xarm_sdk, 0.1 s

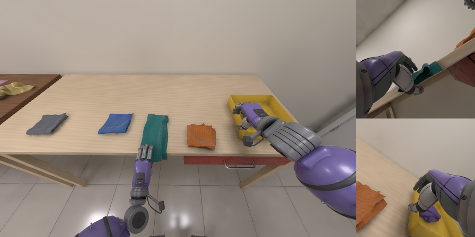R 496 -241 928, 45 1 -90, 90 1 45, 44, tips 15 17 124, 21 76 125, 4 76 125, -12 77 122. L 411 123 791, 91 -1 -42, -42 0 -91, 51, tips 15 -14 124, 21 -80 126, 4 -80 125, -13 -80 122. Base. Head 0 48. Camera 172 0 1291, 67 0 -74, 0 -100 0
right.set_servo_cartesian([495.6, -241.3, 928.5, 153.5, -0.2, 90.5])
right.set_gripper_position(387)
right.move_thumb(14.8, 17.3, 124.3)
right.move_index(21.1, 76.1, 125.3)
right.move_middle(3.9, 76.1, 125.4)
right.move_ring(-12.5, 76.8, 121.6)
left.set_servo_cartesian([410.7, 122.8, 791.0, -115.0, -0.1, -90.4])
left.set_gripper_position(451)
left.move_thumb(15.2, -14.4, 124.3)
left.move_index(20.9, -80.4, 125.5)
left.move_middle(4.0, -80.3, 125.5)
left.move_ring(-12.6, -79.7, 121.8)
base.move(0.0, 0.0, 0.0)
head.move(0.1, 48.0)

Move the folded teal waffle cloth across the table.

right.set_servo_cartesian([495.5, -241.3, 928.3, 153.5, -0.2, 90.5])
right.set_gripper_position(386)
right.move_thumb(15.0, 16.9, 124.3)
right.move_index(21.1, 76.0, 125.3)
right.move_middle(3.9, 76.6, 125.4)
right.move_ring(-12.5, 77.3, 121.6)
left.set_servo_cartesian([404.7, 122.9, 794.1, -115.0, 0.0, -90.4])
left.set_gripper_position(380)
left.move_thumb(15.1, -19.1, 124.3)
left.move_index(20.9, -76.3, 125.5)
left.move_middle(3.9, -76.6, 125.5)
left.move_ring(-12.7, -75.0, 121.8)
